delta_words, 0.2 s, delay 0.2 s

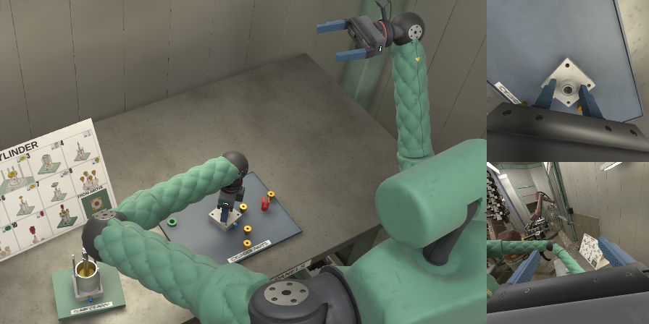R 328 975 1335, -95 7 -31, -30 6 95, 110. L 134 1610 1294, 0 100 0, 17 0 98, 44. Base. Camera 1656, 8 73 68, 99 -12 0

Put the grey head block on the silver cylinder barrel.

R right 0 tipaway 0 L near 1 tipaway 0 close 40 B500500500
